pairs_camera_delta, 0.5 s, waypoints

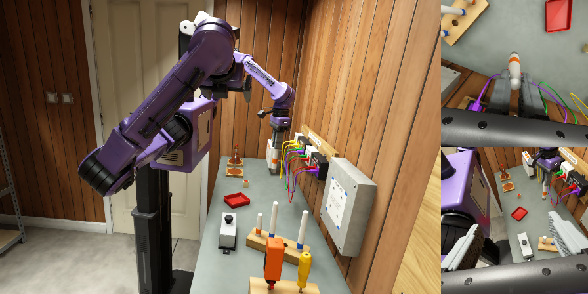R 21 -137 644, 17 22 96, 97 11 -20, 94. L 235 -8 1022, -5 95 30, -17 -30 94, 17. Base. Camera 642, 5 -95 -30

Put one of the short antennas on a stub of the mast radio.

R: position x=-4 y=-1 z=-1 rotation rx=+0.0 ry=+0.1 rz=-0.1 | L: position x=-2 y=+0 z=-2 rotation rx=+0.0 ry=+0.0 rz=-0.1 grip=-17 | base forward=+8 left=+0 turn_left=+5.0
